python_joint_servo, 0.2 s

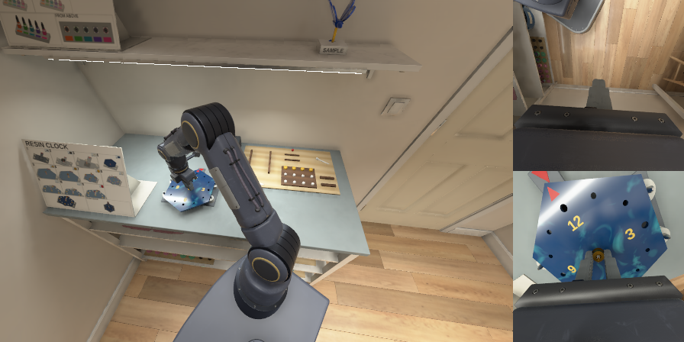R joints -7 43 -18 84 -9 53 -91, 540 -255 53, 0 1 -100, -100 -2 0, 19. L joints 61 -33 12 120 -6 76 -21, 171 380 251, 1 0 -100, -48 88 0, 0. Torso joints 534. Base. Head -54 49. Camera 19 -63 685, 39 -53 -75, -81 -59 0
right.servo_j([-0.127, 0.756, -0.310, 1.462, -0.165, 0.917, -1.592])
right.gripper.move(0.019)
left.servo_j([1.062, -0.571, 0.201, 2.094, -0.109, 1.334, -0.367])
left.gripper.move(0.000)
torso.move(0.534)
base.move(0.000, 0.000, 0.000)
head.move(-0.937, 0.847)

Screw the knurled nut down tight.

right.servo_j([-0.213, 0.782, -0.448, 1.463, -0.045, 0.913, -1.194])
right.gripper.move(0.000)
left.servo_j([1.062, -0.571, 0.200, 2.097, -0.109, 1.331, -0.368])
torso.move(0.535)
head.move(-0.935, 0.847)
